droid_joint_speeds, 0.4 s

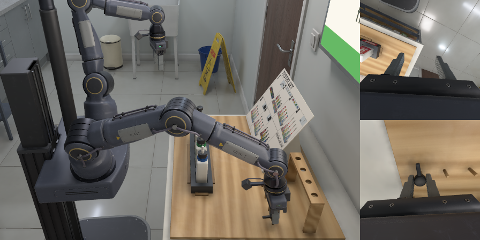R joints 8 63 -21 45 1 60 -13, 663 -383 51, 12 -2 -99, 9 100 -1, 25. L joints -9 -8 -15 108 -22 79 12, 320 328 295, 0 0 -100, -23 97 0, 67. Torso joints 538. Base. Camera 292 -1119 907, 7 84 -53, 100 -9 0

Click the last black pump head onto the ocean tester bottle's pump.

[-0.01, -0.02, 0.00, 0.00, 0.00, 0.03, 0.00, 0.90, 0.00, 0.00, 0.00, 0.00, 0.00, 0.00, 0.00, 0.39, 0.000, 0.000, 0.000, 0.000]
